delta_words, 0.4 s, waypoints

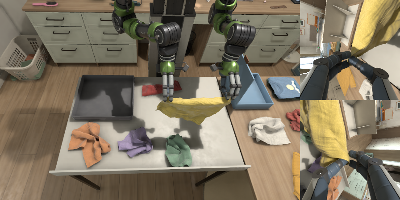R 89 557 384, 3 53 -85, -9 -84 -53, 0, tips 0 -11 147, 12 5 148, -12 3 147. L 337 557 393, 3 53 -85, -19 83 52, 0, tips 0 6 143, 12 -6 144, -12 -6 145. Base. Camera 868, 3 83 55, 100 -3 0

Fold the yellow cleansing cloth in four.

R left 4 up 1 open 1t500519491i500484492m500487494 L right 4 up 1t500492497i500505498m500507497 B500500500
